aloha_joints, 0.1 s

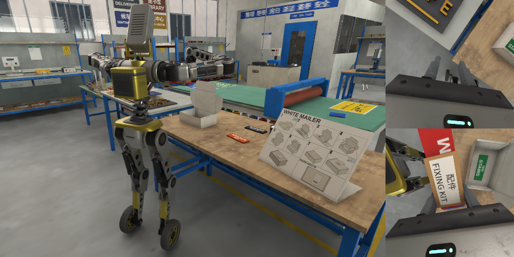R joints 99 63 -75 133 112 -90 -12, 303 -166 348, 2 24 -97, 100 -8 0, 55. L joints 121 70 -120 130 82 -73 57, 396 266 268, 31 -1 -95, -5 -100 -1, 44. Torso joints 474. Base. Camera -1029 -845 576, 85 40 -35, 43 -90 -1
[2.108, 1.222, -2.095, 2.266, 1.425, -1.272, 0.994, 0.40, 1.721, 1.096, -1.303, 2.325, 1.955, -1.569, -0.208, 0.50, 0.474, 0.000, 0.000, 0.000]

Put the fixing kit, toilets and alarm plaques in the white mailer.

[2.109, 1.225, -2.095, 2.270, 1.423, -1.273, 0.996, 0.40, 1.722, 1.099, -1.300, 2.326, 1.959, -1.569, -0.208, 0.41, 0.474, 0.017, -0.002, -0.105]
